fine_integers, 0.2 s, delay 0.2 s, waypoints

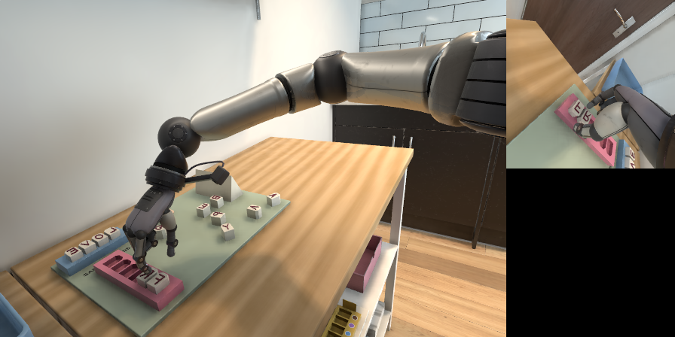R 493 -331 64, 2 -1 -100, 69 72 0, 21, tips 13 16 104, 13 63 105, 5 37 56, -8 35 50. Base. Camera 381 78 354, -13 -92 -36, -98 17 -10
49279,-33126,6384,11656,28962,-59,2124,1299,1610,10429,1264,6258,10499,536,3729,5579,-833,3465,5003,0,0,0

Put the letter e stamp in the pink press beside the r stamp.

43597,-49666,6992,10733,27738,-900,2109,1309,1564,10430,1259,6172,10528,535,3687,6164,-833,3368,5451,4,-3,7
